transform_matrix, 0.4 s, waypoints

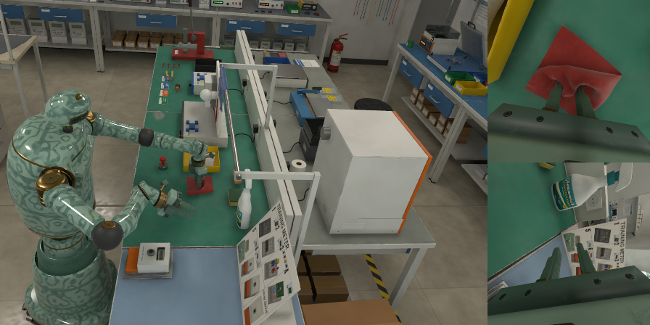R 578 -198 969, 87 0 -50, 50 -2 87, 30. L 620 175 820, 1 1 -100, 40 -92 0, 26. Base. Camera 538 -1417 2107, 15 80 -58, 99 -12 9
right matrix: 0.007 0.497 0.868 0.578 1.000 -0.016 0.001 -0.198 0.015 0.868 -0.497 0.969; gripper: 0.030
left matrix: 0.916 0.402 0.006 0.620 0.402 -0.916 0.007 0.175 0.008 -0.004 -1.000 0.820; gripper: 0.026
base: 0.000 0.000 0.000

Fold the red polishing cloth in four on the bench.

right matrix: 0.007 0.497 0.868 0.578 1.000 -0.016 0.001 -0.198 0.015 0.867 -0.497 0.970
left matrix: 0.919 0.395 -0.002 0.620 0.395 -0.919 0.007 0.174 0.001 -0.007 -1.000 0.820; gripper: 0.016
